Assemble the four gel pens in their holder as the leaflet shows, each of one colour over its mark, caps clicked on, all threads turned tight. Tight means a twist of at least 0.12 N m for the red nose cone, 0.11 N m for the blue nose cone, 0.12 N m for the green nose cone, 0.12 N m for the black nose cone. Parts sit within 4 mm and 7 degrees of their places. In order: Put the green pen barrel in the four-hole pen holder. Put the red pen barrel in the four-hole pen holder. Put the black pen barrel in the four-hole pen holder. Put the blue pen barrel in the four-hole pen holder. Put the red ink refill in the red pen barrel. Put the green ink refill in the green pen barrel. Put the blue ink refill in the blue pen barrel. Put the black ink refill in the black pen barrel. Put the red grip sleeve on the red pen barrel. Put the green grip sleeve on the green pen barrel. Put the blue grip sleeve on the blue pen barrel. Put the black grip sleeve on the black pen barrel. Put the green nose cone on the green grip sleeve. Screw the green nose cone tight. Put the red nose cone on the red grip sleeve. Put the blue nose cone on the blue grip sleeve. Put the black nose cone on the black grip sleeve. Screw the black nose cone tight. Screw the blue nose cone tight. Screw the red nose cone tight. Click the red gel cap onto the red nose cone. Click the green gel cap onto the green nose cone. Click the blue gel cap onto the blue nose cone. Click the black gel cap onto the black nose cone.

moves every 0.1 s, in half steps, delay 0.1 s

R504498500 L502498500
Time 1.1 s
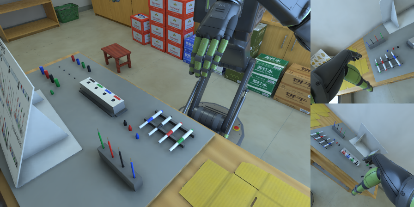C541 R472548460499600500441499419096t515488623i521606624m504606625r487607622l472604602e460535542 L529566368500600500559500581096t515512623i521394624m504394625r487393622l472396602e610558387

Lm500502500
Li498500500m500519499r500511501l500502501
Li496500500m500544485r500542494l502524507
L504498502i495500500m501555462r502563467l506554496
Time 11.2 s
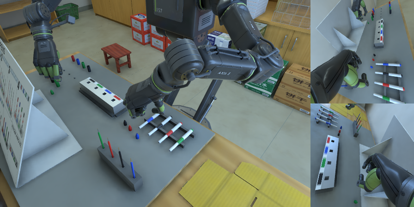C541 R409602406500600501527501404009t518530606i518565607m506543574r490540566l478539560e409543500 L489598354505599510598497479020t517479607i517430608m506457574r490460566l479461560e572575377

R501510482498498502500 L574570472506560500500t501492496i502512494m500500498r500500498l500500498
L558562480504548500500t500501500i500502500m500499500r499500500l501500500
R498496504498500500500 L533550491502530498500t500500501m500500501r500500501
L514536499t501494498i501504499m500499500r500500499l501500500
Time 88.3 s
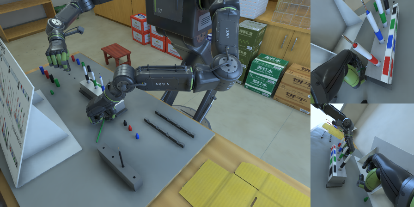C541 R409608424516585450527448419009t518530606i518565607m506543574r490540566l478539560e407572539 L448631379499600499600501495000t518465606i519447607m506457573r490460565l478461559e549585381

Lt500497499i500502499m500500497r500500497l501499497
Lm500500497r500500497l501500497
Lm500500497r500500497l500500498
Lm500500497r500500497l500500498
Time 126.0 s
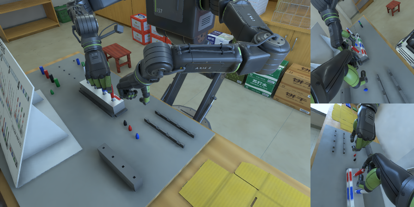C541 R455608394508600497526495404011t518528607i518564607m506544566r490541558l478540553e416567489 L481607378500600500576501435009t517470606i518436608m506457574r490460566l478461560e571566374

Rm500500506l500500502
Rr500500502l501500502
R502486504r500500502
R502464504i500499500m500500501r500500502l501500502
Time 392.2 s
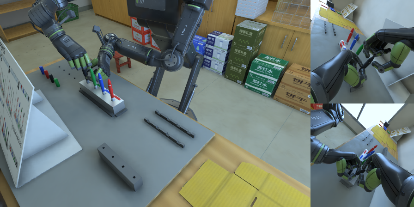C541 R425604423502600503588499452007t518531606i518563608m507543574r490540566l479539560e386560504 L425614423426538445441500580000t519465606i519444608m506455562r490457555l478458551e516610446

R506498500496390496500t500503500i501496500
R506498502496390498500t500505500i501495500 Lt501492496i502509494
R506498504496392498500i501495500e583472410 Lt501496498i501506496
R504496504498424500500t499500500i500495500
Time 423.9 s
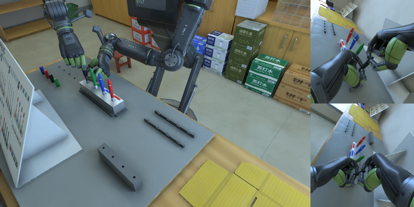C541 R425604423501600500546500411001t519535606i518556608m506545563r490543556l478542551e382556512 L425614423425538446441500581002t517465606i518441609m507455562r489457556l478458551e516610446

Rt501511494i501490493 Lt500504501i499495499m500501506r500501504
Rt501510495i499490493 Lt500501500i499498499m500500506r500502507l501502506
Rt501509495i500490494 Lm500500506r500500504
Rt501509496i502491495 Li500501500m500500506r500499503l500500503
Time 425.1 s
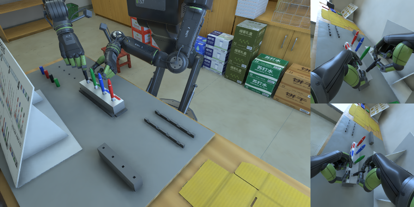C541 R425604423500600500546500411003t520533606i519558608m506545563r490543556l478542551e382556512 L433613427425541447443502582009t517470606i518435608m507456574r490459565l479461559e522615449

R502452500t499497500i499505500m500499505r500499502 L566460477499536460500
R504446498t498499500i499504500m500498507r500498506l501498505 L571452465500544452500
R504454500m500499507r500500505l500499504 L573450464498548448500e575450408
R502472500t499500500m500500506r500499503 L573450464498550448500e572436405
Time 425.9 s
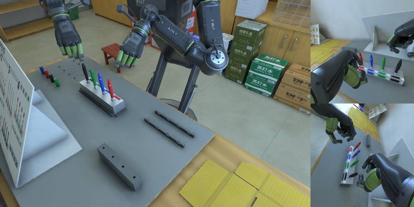C541 R425593423500600500546500411010t518529607i518565608m506543573r490541563l479539558e381551511 L463597416452587488513521597010t517470606i518435608m507456574r490460566l479461559e551598420

Rm500500501r500500502 L568454471500550446500
Rl500500501 L562458475500546450500
Rr500499501 L556462476499540456500
L541472483501530466500
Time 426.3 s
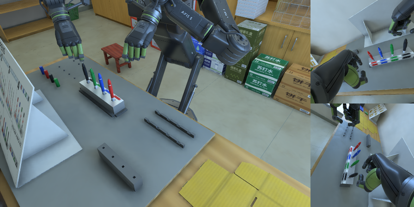C541 R425593423500600500546500411010t518529607i518565608m506543574r490541565l479539560e381551511 L479588410486599498551509585010t517470606i518435608m507456574r490460566l479461559e562580411

L527482490502520478500
L514490497501510488500
hold
hold
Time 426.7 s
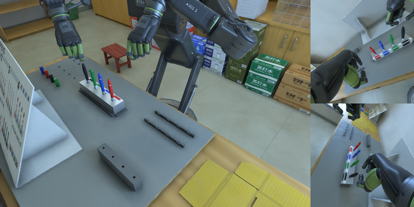C541 R425593423500600500546500411010t518529607i518565608m506543574r490540566l479539560e381551511 L484585408500600500563500578010t517470606i518435608m507456574r490460566l479461559e565573408

hold
hold
hold
L498498504
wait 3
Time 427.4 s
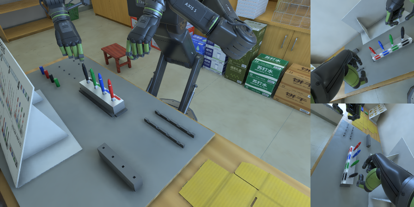C541 R425593423500600500546500411010t518529607i518565608m506543574r490540566l479539560e381551511 L484585408500600500562500578010t517470606i518435608m507456574r490460566l479461559e565573408

B502500505
B506501518
B511503537
B516505552
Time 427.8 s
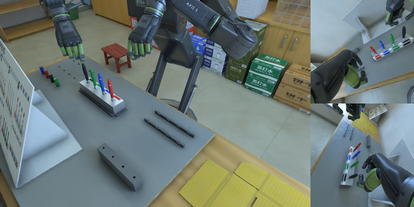C541 R427593421500600500548500412010t518529607i518565608m506543574r490540566l479539560e381552508 L486584407500600500561500579010t517470606i518435608m507456574r490460566l479461559e566573408

B519505559
B519505559
B516504551
B512503536
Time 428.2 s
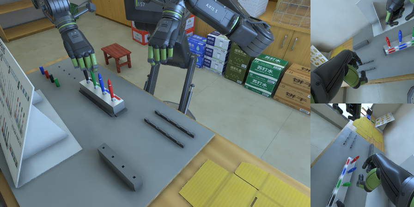C541 R440593403500600501560500420010t518529607i518565608m506543574r490540566l479539560e383552480 L500585398500600500549500587010t517470606i518435608m507456574r490460566l479461559e582573412

B506501517
hold
hold
hold
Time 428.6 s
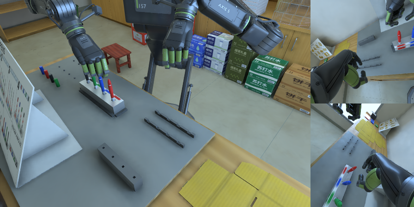C541 R449593394500600501567500426010t518529607i518565608m506543574r490540566l479539560e384551469 L510585394500600500541500591010t517470606i518435608m507456574r490460566l479461559e588573415

hold
hold
hold
L500498502
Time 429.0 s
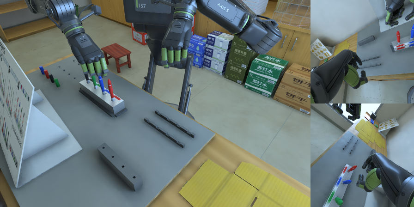C541 R449593394500600500567500426010t518529607i518565608m506543574r490540566l479539560e384552469 L509585394500600500541500591010t517470606i518435608m507456574r490460566l479461559e587573415

hold
hold
R500498504500486500500t500501500i500499500 L487506507499492510500i500501499
R499498508500470500500t500503499i501497499m500500499 L471516512496484520500t500499500i500501500
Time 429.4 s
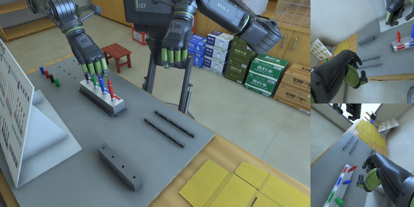C541 R449593394500600500567500426010t518529607i518565608m506543574r490540566l479539560e384551469 L509585394500600500541500591010t517470606i518435608m507456574r490460566l479461559e587573414

R499498512500454500500t500501500i500499500m499500500 L454526520495474534500i500501500
R497496514498440500500t500504498i501496498m500500499r500500499l500500499 L440536525495464544500
R499498516498430498500t499500500i499500500m500500501r500500501l501500500 L429542531492460550500
R497498516500426498500t500502499i500497499m500500499r500500499l500500499 L425546532492458554500
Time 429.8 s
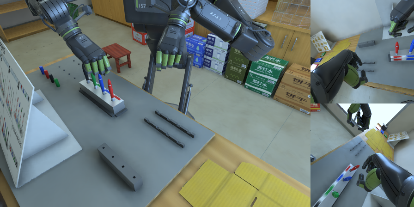C541 R448593396500600500587500451007t518531606i518563607m506543574r490540566l478539559e386554467 L499590397478597495522510597008t517470606i518436608m507456574r490460566l479461559e583583417

R497498516500424500500t500499501i500501501m500500501r500500501l500500501e533502462 L423546534492456556500
R497498516498424500500e535496461 L423548532492454556500
R497496516498424500500 L423548532492454556500
R499498516500424500500 L421548534492456556500e426578576
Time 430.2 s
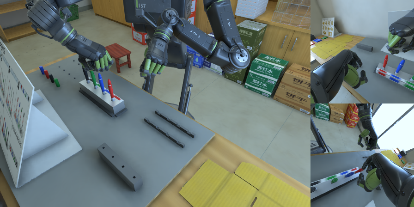C541 R448593399500600500600500504006t518532606i518562608m506543574r490540566l478539560e392555460 L481600403446581478485517597008t517470606i518436608m507456574r490460566l479461559e571602427

R499496516500426500500 L421546534490456553500e423564580
R497498516498426502500 L421546530490456553500e417552582
R497500514498432502500 L426540522492462548500e420536570
R499504512500440502500e534478475 L435532513493472538500e428520551
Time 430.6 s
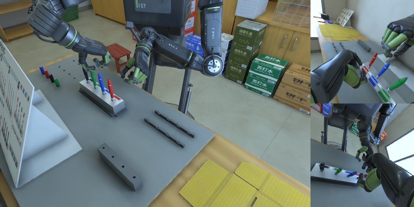C541 R447593402501600499583500556006t518531606i518563608m506543574r490540566l478539560e401554452 L463610409430553453449509586008t517470606i518436608m507456574r490460566l479461559e554617445

R499514508500462500500e521484484 L452518500496484522500e446508524
R500520504500482500500 L469506490499492510500e465498505
R502516504 L485498489e484496497
L496496496500500500500
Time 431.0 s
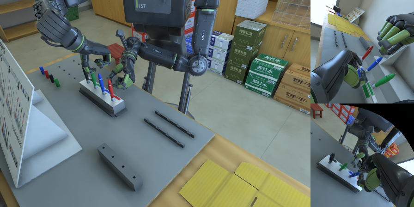C541 R447596404501600499562500578006t518531606i518563608m506543574r490540566l478539560e405552449 L452614409429538441436500577008t517470606i518436608m507456574r490460566l479461559e542619451

R502500502
hold
hold
hold
L504498500
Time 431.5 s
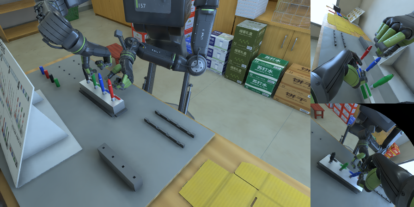C541 R447597404501600499562500579006t518531606i518563608m506543574r490540566l478539560e405552449 L451614408429538441436500577008t517470606i518436608m507456574r490460566l479461559e541619451

hold
L504498500
hold
hold
hold
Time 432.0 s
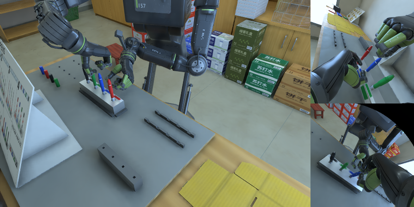C541 R447597404501600499562500579006t518531606i518563608m506543574r490540566l478539560e405552449 L452614408429538441436500577008t517470606i518436608m507456574r490460566l479461559e542619451

R502512502 L492498495
R502526502 L483498489
R502530502 L477498484
R502524500498500502500t500505500i500495500 L479498484
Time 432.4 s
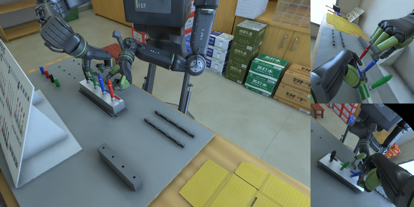C541 R447601404501600499562500579006t518531606i518563608m506543574r490540566l478539560e405554449 L449614406429539441436500577008t517470606i518436608m507456574r490460566l479461559e540619450

R504512500 L483498487
R504502502i500495500 L489498489
Rt500498500i500499500 L494496496
Rt500501498i501496497m500500499r500500499l501500499
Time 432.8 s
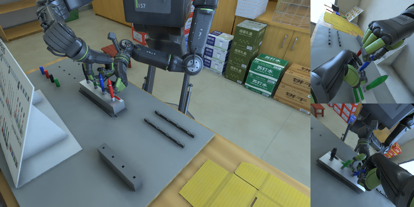C541 R447604404500600499562501579001t518535607i518559608m506543574r490540566l478539560e406555449 L446614403429539441436500577008t517470606i518436608m507456574r490460566l479461559e537618450

Rt500505497i501493496m500500497r500500497l501500497 L502498500
Rt501508495i502492495
Rt501507496i501493496m500500497r500500497l501500497
Rt501509496i502492496m500500497r500500497l501500497 L502498502
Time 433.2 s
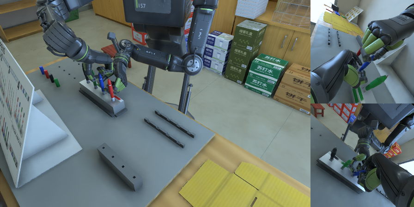C541 R447604404500600499562501579000t518535605i519557607m506543572r490540564l479539557e405555449 L445614403429539441436500577008t517470606i518436608m507456574r490460566l479461559e536617449

Rt500507497i501493497m500500497r500500497
Rt500504499i501496499m500500497r500500497l500500498
Rt500503499m500500497r500500497l500500498
Rm500500497l500501498
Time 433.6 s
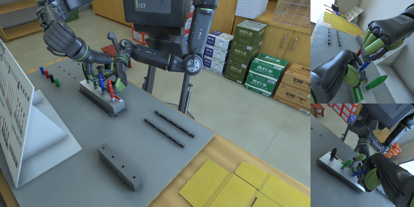C541 R447604404500600499562501579000t518535606i519557608m506543568r491540560l479539554e405555449 L445614403429539441436500577008t517470606i518436608m507456574r490460566l479461559e536617450

Rm500500497r500501498
Rm500501498l500501499
Rt500505498i500495498m500501498l500501499
Rt501506498r499501499
Rt501507497i501494497m500501499l500501499
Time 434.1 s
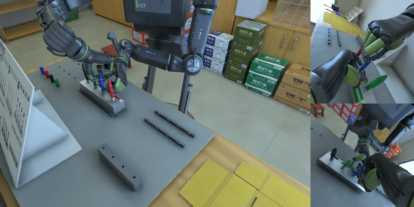C541 R447603404500600499562501579001t518535606i519557608m506544564r491541558l479540552e405555449 L445614403429539441436500577008t517470606i518436608m507456574r490460566l479461559e536618450

Ri501493496r499501499 L502496500t501496500i501505500
Rr500501499l500501499
Lt500496500i500505500
Rr500501499 L502498502i500505500
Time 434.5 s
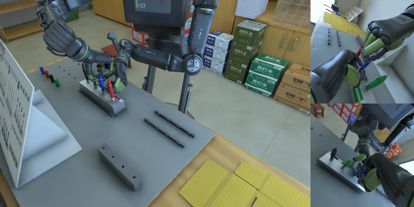C541 R447603404500600499562501579001t518535606i518557608m506545563r490542557l478541551e405555449 L445614403429539441436500577004t518467606i518440608m507456574r490460566l479461559e536617449

Li501505500
Lt500502499i500501499
Lt501497497i501505496m500500499r500500499l500500499
Lt501492495i501509494m500500497r500500497l500500497
Lt501490495i502511493
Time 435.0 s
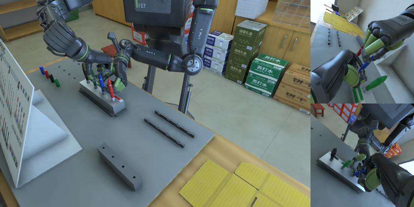C541 R447603404500600499562501579001t518535606i518557608m506545563r490542556l478542551e405555449 L446614403429539441436500577001t518466605i518443608m507456574r490460566l479461559e536617449

Lm500500497r500500497l501499497
Lt501489495i503513493m500500497r500500497l501499498
Lm500500497l501499498
Lm500500497r500500497l500500498
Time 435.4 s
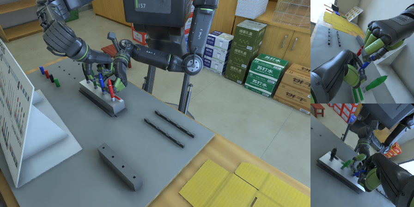C541 R447603404500600499562501579001t518535606i518557608m506545563r490542556l478542551e405555449 L445614403429539441436500577000t518465605i518443608m507456570r490460562l479460556e536617449

R500498500502500498500 Lm500500497l500500498
R498498498504500494500 L498498500m500500497r500499497l500500498
R498500496504500494500
R498500498504500496500 L498498500m500500497r500499498l500499498
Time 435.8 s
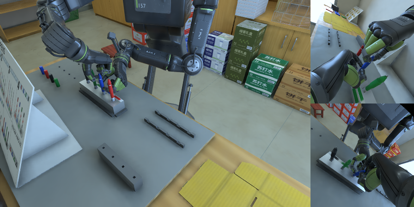C541 R446603404502600500562499579001t518535606i518557608m506545563r490542556l478542551e406556449 L445614403429539441436500577000t518465606i518443608m507456566r490460559l478460553e536617449

Rt501508496i502492495r500501500
Rt501510496i502490495
R502498500t501511495i502489494 Lm500499499r500499499
Rt501512494i502488493
